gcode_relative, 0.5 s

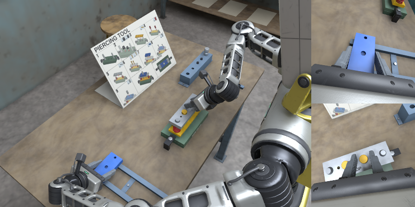R 382 -110 122, 64 -11 -76, -17 -99 0, 32. L 522 268 31, -3 -83 -55, -100 4 0, 56. Base. Camera 115 562 879, 37 -57 -73, -84 -54 0

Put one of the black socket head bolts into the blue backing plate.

T1 G91 G1 X17.3 Y-42.6 Z27.4 A0.6 B4.8 C10.7 S31.6
T2 G91 G1 X-9.8 Y-23.5 Z62.9 A0.1 B0.1 C0.0 S45.4
